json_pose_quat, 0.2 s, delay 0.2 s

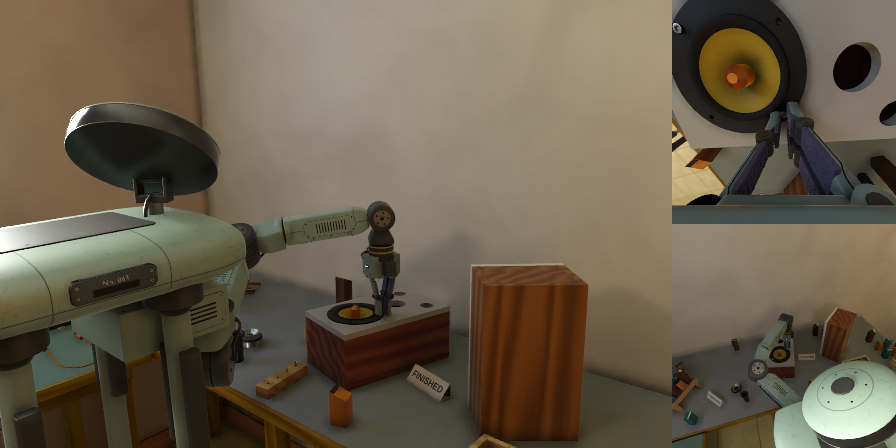R 758 -16 173, 0 0 -100, 95 -33 0, 7. Base. Camera -332 -899 701, 71 67 -21, 69 -73 -3
{"arm": {"position": [0.758, -0.016, 0.173], "rotation": [0.000, 0.814, 0.581, 0.002], "gripper": 0.007}, "base": [0.000, 0.000, 0.000]}

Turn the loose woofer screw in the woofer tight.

{"arm": {"position": [0.754, -0.012, 0.173], "rotation": [0.001, 0.987, 0.158, 0.002], "gripper": 0.000}}
